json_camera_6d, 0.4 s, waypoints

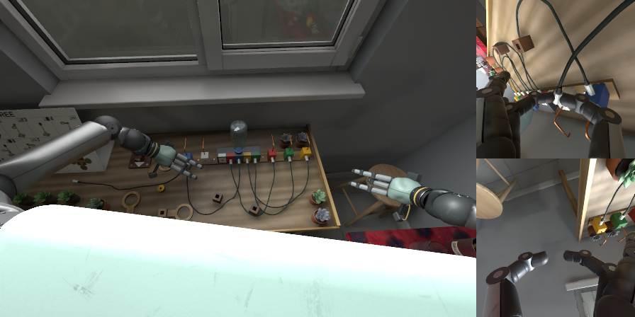R 504 79 664, -4 -18 98, -99 -14 -7, 21, tips 0 -20 129, 23 102 129, 0 19 130, -23 103 129. L -209 32 774, 63 40 67, -63 -24 74, 6, tips 0 15 128, 23 -77 145, 0 -8 132, -23 -86 142. Base. Camera 1556, 0 -48 -87
{"right": {"position": [0.504, 0.079, 0.664], "rotation": [-0.149, 0.974, 0.172, -0.988, -0.139, -0.069], "gripper": 0.021, "thumb": [0.000, -0.020, 0.129], "index": [0.023, 0.102, 0.129], "middle": [0.000, 0.019, 0.130], "ring": [-0.023, 0.103, 0.129]}, "left": {"position": [-0.209, 0.032, 0.774], "rotation": [-0.456, 0.884, -0.101, -0.630, -0.240, 0.739], "gripper": 0.006, "thumb": [0.000, 0.015, 0.128], "index": [0.023, -0.077, 0.145], "middle": [0.000, -0.008, 0.132], "ring": [-0.023, -0.086, 0.142]}, "base": [0.000, 0.000, 0.000]}

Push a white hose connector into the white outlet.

{"right": {"position": [0.503, 0.078, 0.664], "rotation": [-0.150, 0.973, 0.174, -0.988, -0.140, -0.071], "gripper": 0.021, "thumb": [0.000, -0.020, 0.129], "index": [0.023, 0.101, 0.130], "middle": [0.000, 0.019, 0.130], "ring": [-0.023, 0.103, 0.129]}, "left": {"position": [-0.145, 0.036, 0.789], "rotation": [-0.204, 0.957, -0.204, -0.635, 0.029, 0.772], "gripper": 0.000, "thumb": [0.000, 0.002, 0.121], "index": [0.023, -0.078, 0.145], "middle": [0.000, 0.013, 0.115], "ring": [-0.023, -0.088, 0.140]}, "base": [0.000, 0.001, 0.000]}
